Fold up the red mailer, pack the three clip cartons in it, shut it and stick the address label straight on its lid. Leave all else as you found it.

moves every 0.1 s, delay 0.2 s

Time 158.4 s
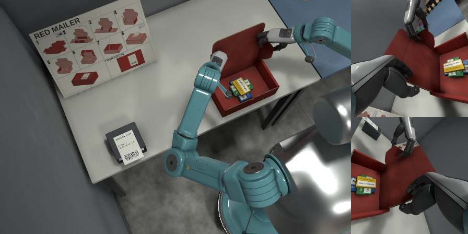C571 R589788422488597519404483523037t516521625i521572625m503572626e683776395 L540788400494597523456518412035t516478624i521428625m504429625e508783312

R496501495503484495500t500502500 L507501500497517506500t501499500m500499500
R496502495502484495500t500503499 L507501500497517505500t500498500m500501500
R496501495502484496500t499503499 L507501499498517504500t500497500
R497501495501484497500t499504499 L506501499499517503500
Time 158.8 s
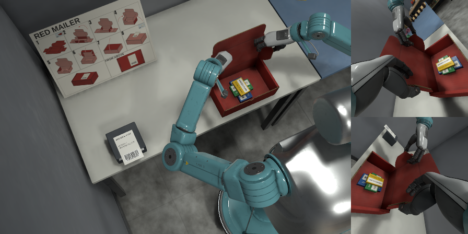C571 R588788420491597521400491499038t517519625i521572625m504573626e680773397 L543788400491597521435510424038t517481624i521428625m504426626e507780315

R497501496501485497500 L506501499498516503500t500496500
R498500496501486497500 L505501500498514503500t499496500
R498500497501488497500t500504500 L504501500499512503500
R498501497501490498500 L503501499499510502500t499496499
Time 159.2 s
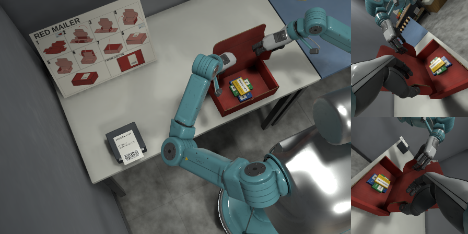C571 R587789418491597521403496476037t516520624i521572625m504573626e678770399 L545789399491597521419504442037t516480625i521428625m504427626e506777319

R498500497501493499500t500504500 L503501499499508501500
R499500499500496499500 L502500500500505501500
hold
L500500500500500500500
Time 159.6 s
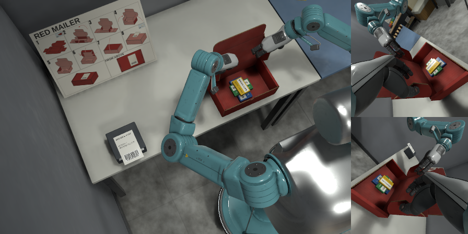C571 R586789417491597521407499463036t516521625i521572625m504573626e675769401 L547789399491597521411501454036t515479624i521428625m504428626e506775322

Rt499503499
Rt499502500i500497500m500496500 Lt500499500i500503500m500504500
R501500500t499501500i500495500m500494500 L499500500t499500500i500505500m500506499
R502500501i500495500m500494500 Lt500501500i500505500m500506499
R502500501t500501500i500495500m500494500 L498500499i500505500m500506500
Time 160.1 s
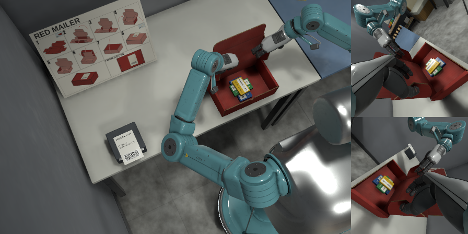C571 R586789417491597521407499463035t515521624i521571625m504571626e675769401 L546789399490597521411501454034t515479624i521430625m504429626e506775322

R502500501i500495500m500494500 L498500499i500505500m500505500
R502500501i500495500m500494500 L498500499i500505500m500505500
R502500501i500494500m500494500 L498500499i500505500m500505500
R502500501i500494500m500494500 L497500499i500505500m500505500
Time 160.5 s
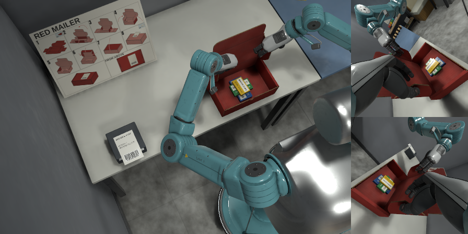C571 R587789417491597521407499463028t515520625i521564626m504563626e676769401 L546789399491597521411501454030t515481624i521436626m504437625e506775321

R502500501i500494500m500494500 L497500499i500506500m500505500
R502500501i500494500m500494500 L498500499i500506500m500505500
R502501501i500494500m500494500 L498500499i500506500m500505500
R502501501i500494499m500496499 L498500499i500506500m500505500
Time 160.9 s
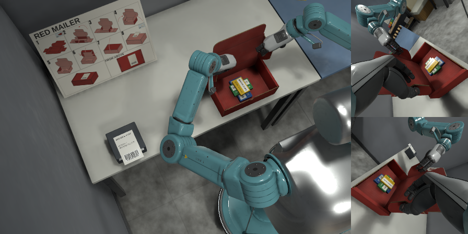C571 R588789418491597521407499463020t515520625i521556626m504555626e677768401 L544789398491597521411501454023t515481624i521443626m504443625e505775320

R502500500t500509499i500497499m500499499 L498500499t500495500i500502499m500501500
R502500500t501516497i500495497m500498498 Lt501489499i500504498m500501499
Rt502522494i499492495m500496497 L500500499t501482497i500507496m501502498
R500501499502500501500t502519495i499492496 L501501498502500501500t501479495i499510495m501504497
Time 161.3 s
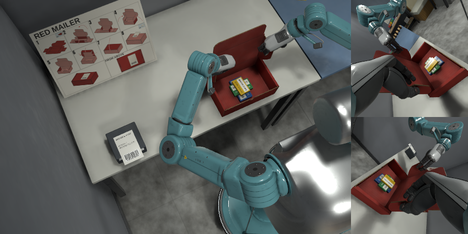C571 R589789418491597521407499463013t515523625i521551625m504551625e677768401 L544789398490597521411501454017t515480625i521449625m504447625e505775320

R501502497504500502500t501515495i499493497m500495498 L502502497504500502500
R502503495506500503500t501513496i500492498 L502503496505500502500t501486496i499508498m500506499
R502504495506500503500t501513496i500491497m500495499 L503504496506500503500
R502505495507500503500t501514496i499490497m501495499 L503505496507500503500i500510496m500504499
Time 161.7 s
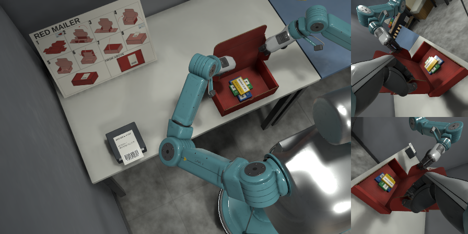C571 R590790417488596526407499463000t516534623i520547623m504548623e680770399 L544790397489596526411502454000t516467623i520454623m505451623e505776317

R502507495508500503500t501516495m501495498 L503507494507500504500t502484495i500511495m500505499
R502509494509500504500 L502509494509500504500
R503510494510500505500i501491496 L503511494510500505500
R503512494511500505500 L503512493511500505500
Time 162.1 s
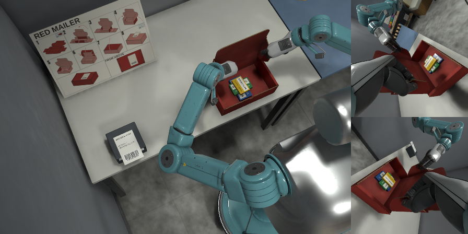C571 R590792415485592535407498463000t515533623i518546624m505546624e683771397 L545791395484592535411502454000t516468623i520456623m504454623e504778313

R503514494512500505500 L503514494512500506500
R503516495513500506500 L502517495513500506500e505515473
R503516495513500507500 L502517495513500506500e507515472
R502517495514500506500 L502517495513500506500
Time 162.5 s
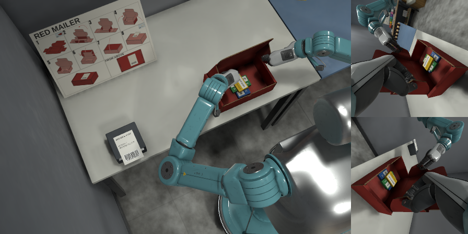C571 R591796413478584550407497463000t516533623i520545624m505546624e690775393 L546795393477584550411503455000t515468623i520456623m504455624e504782304

R502517496514500506500 L501518496513500506500
R502518497513500506500 L501519497513500506500
R501517498513500506500 L501518498513500506500
R500516498512500506500 L501517498512500506500
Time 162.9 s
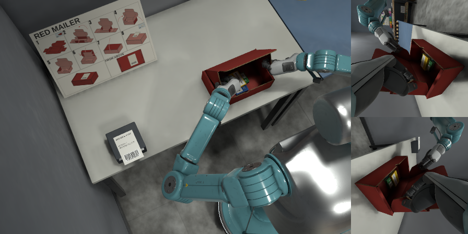C571 R592802412471570565407496462000t516533623i521545624m505546624e696781384 L547802391471570565411504455000t515468623i520456623m504455624e507788292

R500516499511500505500 L500517499511500505500
R500514500510500504500 L499515500509500504500
R499513501508500504500 L499514501508500504500
R499511501507500503500 L499513501507500504500
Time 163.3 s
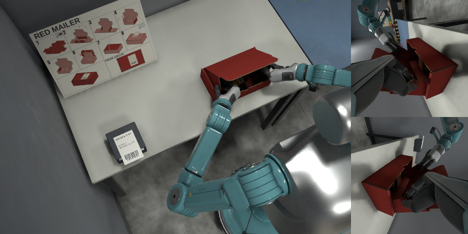C571 R592808411466555576408496461000t516533623i521545624m505546624e700786375 L547807391466555576410505456000t515468623i520456623m504455624e511791282

R500510501506500503500t502517494m500497499 L500511501506500503500
R500509501506500503500 L500510501506500502500
R499508501505500502500 L499509502505500502500
R499505501503500501500 L499506501
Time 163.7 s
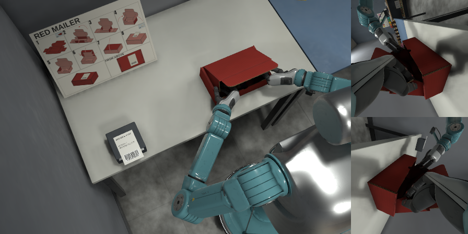C571 R592812412463545581408495461000t516533623i521545624m505546624e701790369 L547811391464545581410505457000t515468623i520456623m504455624e514794278

hold
L500501501500499500500
hold
hold
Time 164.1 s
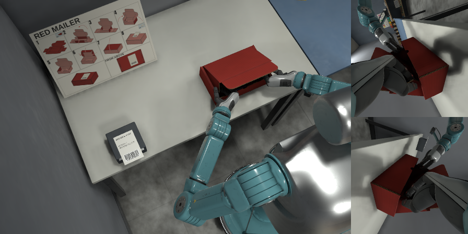C571 R592813412462542583408495461000t516533623i521545624m505546624e701792366 L546813392463542583410505457000t515468623i520456623m504455624e516795276

Rt501513496i499493496m500498499 Lt502487496i499507496
Rt500504499i500498499m500499500 Lt500496499i500503499m500501500
Rt500499500i500501500m500501500 Lt500501500i500499500m500499500
Rt500499500 Lt500501500i501499500m500499500
Rt500499500i500502500m500502500 Lt501501500i500498500m500498500
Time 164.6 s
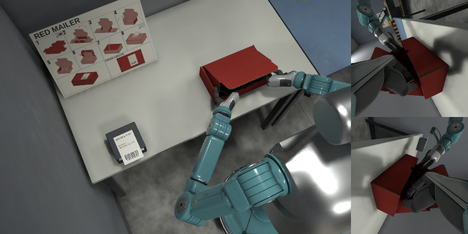C571 R592813412462542583408495461000t516532623i520546624m505546624e701792366 L547813392462542583410505457000t515469623i519455623m504454624e517795276

Rt500499500i500503500m500503500 Lt501501500i501493502m500497500
Rt500495500i500508501m500508501 Lt501503500i501488502m500493500
Rt500489500i500518502m500518501 Li501481502m500487501
Rt501483500i500521502m500522501 L500500500i501485501
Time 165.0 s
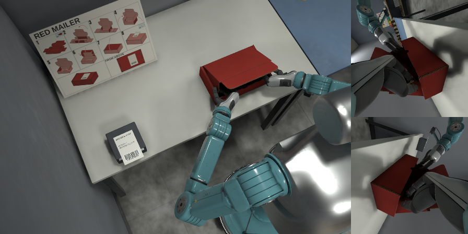C571 R592813412462542583408495461004t515529624i520548624m505548624e701792366 L546813392462542583410505457003t515472624i520456623m504452624e517795276

Rt500486500i501521501 Lt500499500i501492500m500492501
Rt500493500m500512500 Lt500497500i500498500
Rt500501500 Lt500495500
Rt500504500m500504500 Lt500495500
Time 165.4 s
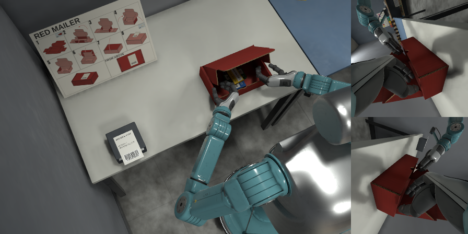C571 R592813412462542583408495461040t516514624i521569626m505570625e701792366 L546813392462542583410505457020t515475624i521439625m504440625e517795276

Rt500504500 Lt500496500
hold
hold
L500500499
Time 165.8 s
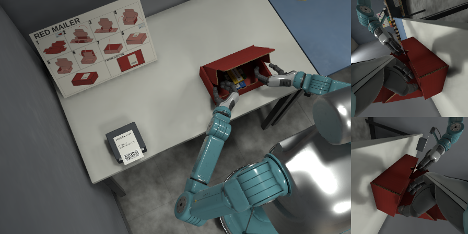C571 R592813412462542583408495461045t516516624i521576626m505576625e701792366 L546813392462542583410505457015t515469624i521439625m504439625e517795276

R502498497i500501500 L502498496
R503496493 L504496492
R504496491 L505494489
R507496493 L504494490500501501500
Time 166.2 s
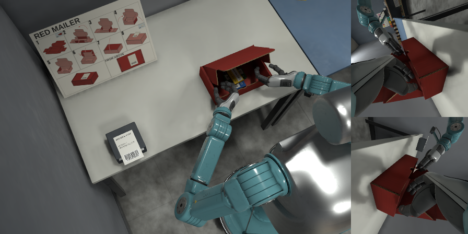C571 R592813411462542583408495461044t516517624i521576626m505576625e701792366 L547813391462542583410505457014t515468624i521439625m504439625e517795275

R518494503497503502500 L503497493501503505500
R530493514494506503500 L501500496502505509500
R536491522492508505500 L500500497504506512500
R533490525490510506500 L499500496504507515500
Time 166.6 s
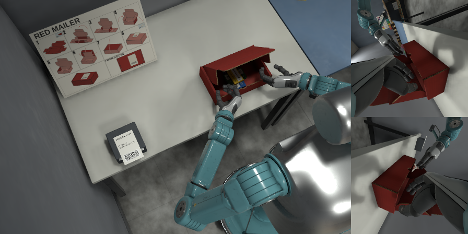C571 R598810411464544582407493463045t516517624i521577626m505576625e705790364 L548811387463539584409501459014t515468624i521439625m504439625e516794272

R518488525489511507500 L499501496504509517500
R502486525488512507500 L499500496505509517500
R494486526488512507500 L498500496505509517500
R492486525488512507500 L499500496504509517500
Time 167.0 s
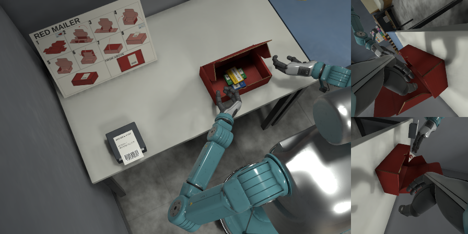C571 R609806421471553580404480479045t516517624i521577626m505576625e714784364 L548810386466526590406483469014t515468624i521439625m504439625e511790272

R491486524488513507500 L499500496504509517500
R491485524488513507500 L498500497504509517500
R492486524488512507500 L498500497504509517500
R492486525488512507500 L498500497505508517500
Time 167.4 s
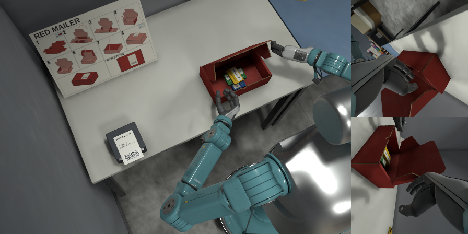C571 R606801431479564574405468501045t516517624i521577626m505576625e705788368 L548810384473512596410461479014t515468624i521439625m504439625e506786272

R491485523487512507500 L498500496505508517500
R490484521488512507500 L498500496504509517500
R487482515488512507500 L498499497504509517500
R483480509488512507500 L498500497504509517500
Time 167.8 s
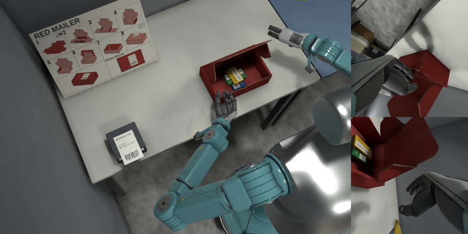C571 R602795441484575564411461524045t516517624i521577626m505576625e693791373 L548809383484499599421441486014t515468624i521439625m504439625e501781273

R479477501488512507500 L498500496504509516500
R476475495488512507500 L498499496504509516500
R474474492488512507500 L498499497505509517500
R475475491489512507500 L498499498505508516500
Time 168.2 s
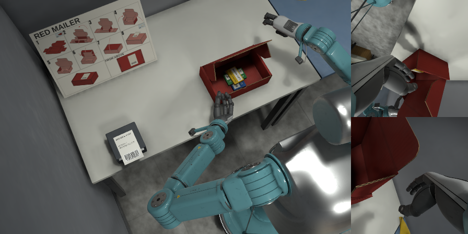C571 R595786443486584552422458546045t516517624i521577626m505576625e678793378 L547809381498491600436424492014t515468624i521439625m504439625e496775274

R484484494493508504500 L498500498502505510500
hold
hold
hold
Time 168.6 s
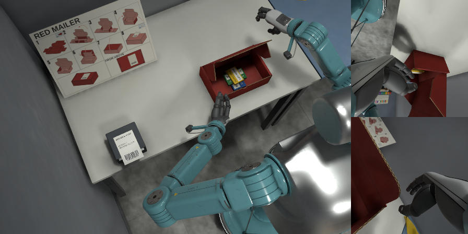C571 R586778440486589543433460562045t516517624i521577626m505576625e660792381 L547808380510486599450414493014t515468624i521439625m504439625e493771275

R500500500
hold
R494494498497502502500e493496504 L499500500501502504500
R484484494492507505500e482487513 L499500499503505511500
R476477490489511506500e475478519 L498500500504508515500
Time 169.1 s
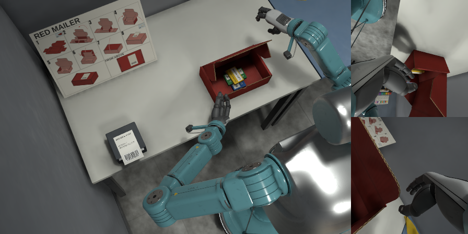C571 R586778440486589542433460562045t516517624i521577626m505576625e660791381 L547808380510487599450413493014t515468624i521439625m504439625e493771275

R473475486489511506500e474475520 L499500501505509517500
R476481480491509505500e480478516 L499500503505509517500
R481491473495505504500e489484512 L500500503504509517500
R486498471498502502500e497489508 L499499503504509517500
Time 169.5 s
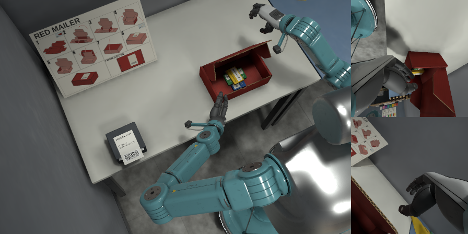C571 R576769435483593531446465576045t516517624i521577626m505576625e651784388 L547808380524484596470405492014t515468624i521439625m504439625e491768277

R490501474e499492507 L500500503504509517500
R493501482e499494505 L500500503504508517500
R496501492e499497502 L499500503505508517500
R499500498 L500499503505509517500
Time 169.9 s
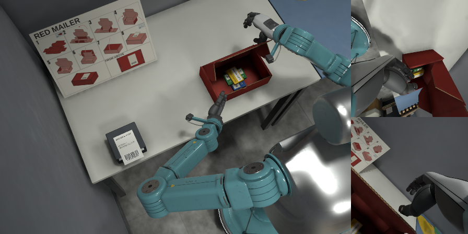C571 R571768423482594529449465579045t516517624i521577626m505576625e648778392 L548808381540486590493401488014t515468624i521439625m504439625e489764281

L500500503504509517500
L500499504504509517500
L500499504504509517500
L500499503504509517500
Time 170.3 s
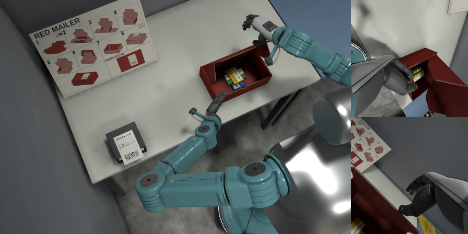C571 R570768422482594529449466579044t515517624i521577626m505576625e648778393 L548808382554492584516403481014t515468624i521439625m504439625e487761285

L500499503505508517500
L500499504505508517500m500499501
L500499504504509517500
Rt500500501 L500499504504509516500
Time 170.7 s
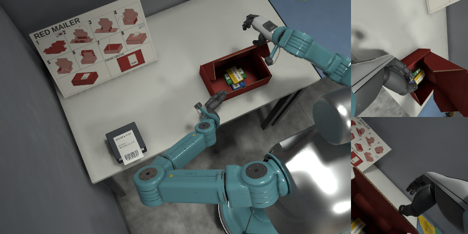C571 R570768422482594529449466579044t515517624i521577626m505576625e648778393 L549808383565501576536411471014t515468624i521439625m504439625e486758289

L501499503504509516500
L501499503504508515500e498490512
L501499503504507514500e498488514
L500499503503506511500
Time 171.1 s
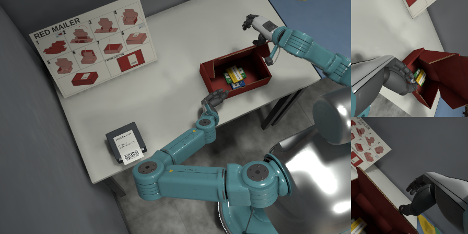C571 R570768422482594529449466579044t515517625i521577626m505576625e648778393 L549808385573514567551424460014t515468624i521439625m504439626e485755293

L501499502502505509500e499491510
L500500501502503506500
Rt500500499 L500500500501501503500
hold
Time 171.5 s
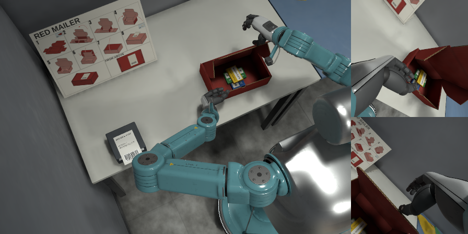C571 R570768422482594529449466579044t515517625i521577626m505576625e648778393 L549808385575523562559435452015t515468624i521439625m504438626e485750298

hold
hold
R501501500500502500500e501497502 L496504508500504500500t500496500i500504500m500506499e500494508
R501501501500504500500e501494504 L492507513500507500500e501491513
R501501502500505500500t500499501e501493505 L493507511500505500500i500504500
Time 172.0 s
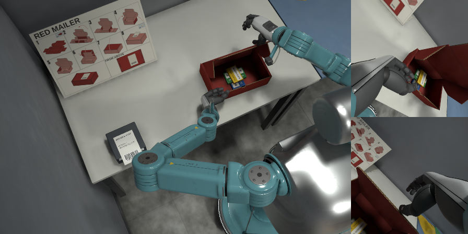C571 R570768422482594529449466579044t515518624i521577626m505576625e648778393 L549809386576523561559436451014t515468624i521439625m504438626e485749299

R502500502500504500500e501494504 L497506504t500497500i500504500m500504500
R502500501500503500500e500497503 L500506500t500497500i500504500m500502501
R501501500e501499501 L500507500t500497500i500504500m500501502
R502505494e505500501 L501506499t500496500i500505500
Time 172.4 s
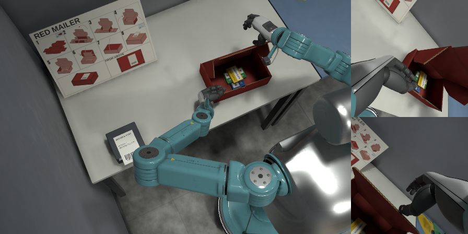C571 R571768423483594530454466582044t515517625i521577626m505576625e649776394 L547810389579523557556436448003t516464624i521444625m504449623e485748302

R505509487t500500499e508504499
R506513483e507508496 Lt499496500
R507514483 Lt499498500
R507515484t500497500 Lt500495499i500503499m499497502
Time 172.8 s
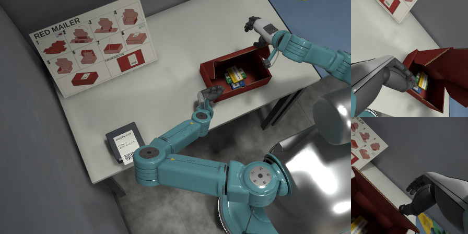C571 R572770420483594530455465582043t515518625i521577626m505576625e650776395 L547811389579524557557437447000t516461624i521449626m505454623e485748302

R507516484 Lt500495498
R506517483t500491501 Li500503499
R506518482t500489502 L502504500
R506519483t500485502
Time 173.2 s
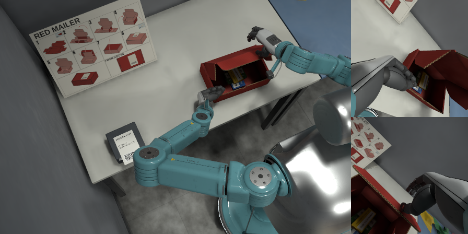C571 R575775413483594530455465582037t515525623i521577626m505576625e653780392 L547811389579524557557437448000t516461625i521450625m505455623e485748302

R506520485500500500500t500484502
R505518489502500501500t500491501 Lt500495499
R504520491
R502523495503499501500
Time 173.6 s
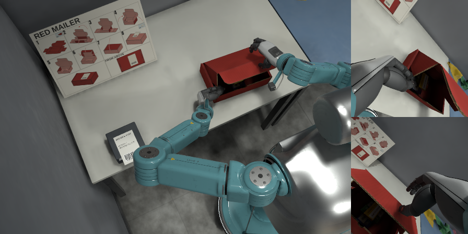C571 R577782406483594530455465582046t515515624i521577626m505576625e656785388 L547811389579524557557437448000t516461624i521450625m504456623e485748302

R500525499504500502500t500494500e517508494
R499525504507500503500t500494500
R498523508508500504500t500496500
R497519511507500504500t500498500
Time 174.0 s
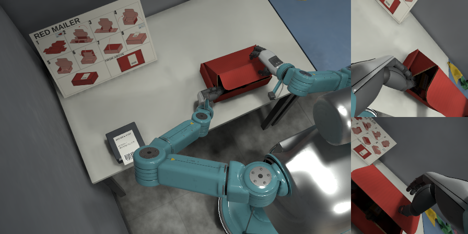C571 R578791404480591536456459580048t515514625i521577626m505576625e663789385 L547812389579524557557437448000t516460625i521449626m505455623e485748302

R496515512505500503500t501500500
R497509509t500501500i500497500m500499500
Rt501514498i499491498m500496499
hold
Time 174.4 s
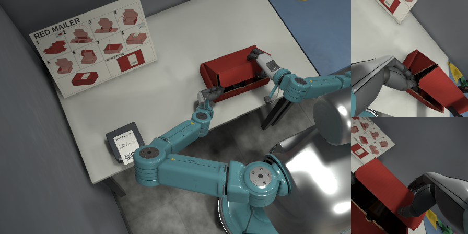C571 R577797408476587543458451576050t515512625i521577626m505576625e667790383 L547811389579524557557437448000t516460625i521449626m504455623e485748302

Rt501507500i500496500m500499500
Rt500503500i500496500m500499500
Ri500497500
Rt500502500
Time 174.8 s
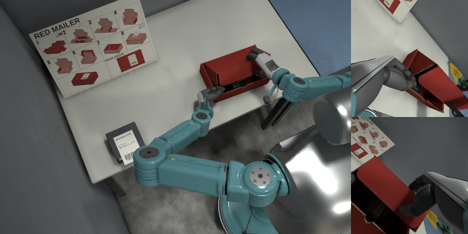C571 R576797408476587544458450576042t515517624i521575625m505574625e667790383 L547811389579524557557437448000t516460625i521449626m504455623e485748302

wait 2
Rt500501500i500497499m499500500
Rt500499500i500498500m500501500
Ri500499500
Rt499499500
Rt499498500
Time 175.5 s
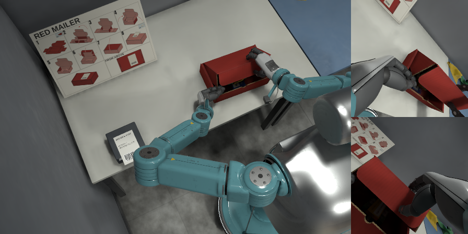C571 R577797408476587544458450576044t515516624i521575625m504575625e667790383 L547811389579524557557437448000t516460625i521449626m504455623e485748302

hold
Rt500499500
Rt500502500i500497499
Rt500504500i500495499m500499500
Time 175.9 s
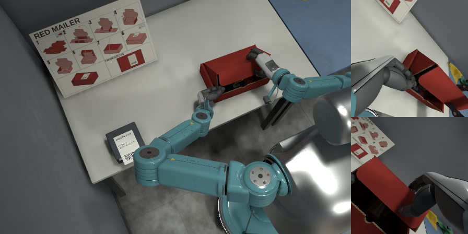C571 R577797408476587544458450576046t515515624i521576626m505575625e667790383 L547811389579524557557437448000t516460625i521449626m504455623e485748302

hold
Rt500505500i500494500m500497500
hold
hold
Rt500503500i500496500m500499500
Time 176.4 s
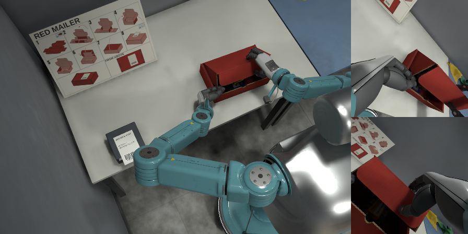C571 R577797408476587544458450576044t515516624i521575625m505574625e667790383 L547811389579524557557437448000t516460625i521449626m504455623e485748302

Rt500502500
Ri500497499
Rt499501500i500498499
hold
Rt499500500m499500500
Ri500498500
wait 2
Ri500498500
hold
R499502502t500504499i500495499m501498499
R499502502501500500500t500506499i500493499
R499502502502500501500m501497499
R498502501503500501500t500506500m500498500
R498501501503499501500
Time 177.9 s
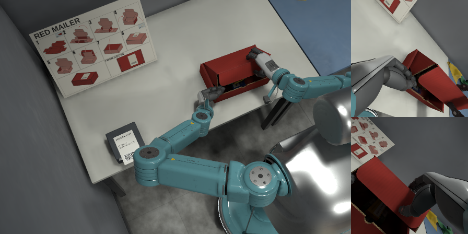C571 R576797409476586544458450576044t515516624i521574625m504574625e667790383 L547811389579524557557437448000t516460625i521449626m504455623e485748302

R498501501503499502500t501506500
R498501501503499502500 L502502498
L502499497
L499497495
